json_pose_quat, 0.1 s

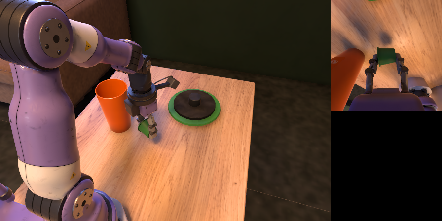R 268 -17 65, 0 0 -100, -54 -84 0, 39. Camera -89 -204 529, 67 24 -71, 32 -95 -3
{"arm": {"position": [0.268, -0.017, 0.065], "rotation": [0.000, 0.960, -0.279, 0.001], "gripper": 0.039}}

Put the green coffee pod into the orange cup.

{"arm": {"position": [0.262, -0.009, 0.117], "rotation": [0.001, 0.972, -0.236, -0.003], "gripper": 0.034}}
